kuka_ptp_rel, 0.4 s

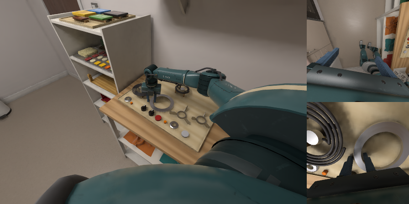R joints 62 41 -73 61 -107 78 60, 553 -343 24, 0 1 -100, -67 -74 -1, 33. L joints -4 133 35 104 139 -101 34, 328 296 493, 0 0 -100, 0 -100 0, 110. Torso joints 495. Base. Head -34 46. Camera 96 -46 564, 58 -39 -72, -56 -83 0

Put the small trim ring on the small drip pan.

R: PTP_REL {A1 -0.01, A2 -0.06, A3 0.00, A4 -0.15, A5 0.04, A6 0.02, A7 -0.09}
R: GRIP(12.6)
